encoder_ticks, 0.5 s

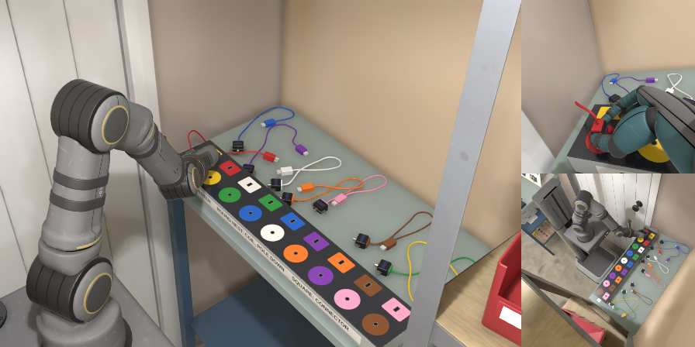R joints -24 16 -2 135 151 36 -97, 448 255 918, 10 81 -57, 99 -12 0, 10, tips 14 24 104, 15 55 105, 5 38 52. Torso joints 507. Base. Camera -155 -722 1838, 48 59 -65, 78 -62 1
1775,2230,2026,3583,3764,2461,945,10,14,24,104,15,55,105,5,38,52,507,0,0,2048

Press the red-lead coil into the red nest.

1766,2246,2025,3579,3785,2458,923,0,15,51,92,18,27,92,5,38,52,506,0,0,2048
